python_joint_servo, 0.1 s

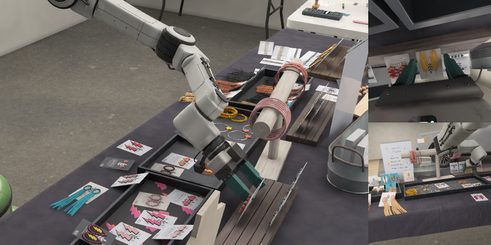R joints 36 70 86 65 -22 -56 -71, 639 -689 51, 52 -61 -60, 75 66 -4, 69. Torso joints 338. Camera -21 -1802 823, 35 84 -43, 93 -36 6
arm.servo_j([0.629, 1.219, 1.495, 1.126, -0.376, -0.980, -1.235])
arm.gripper.move(0.069)
torso.move(0.338)

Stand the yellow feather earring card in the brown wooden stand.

arm.servo_j([0.620, 1.222, 1.495, 1.149, -0.377, -0.995, -1.238])
arm.gripper.move(0.075)
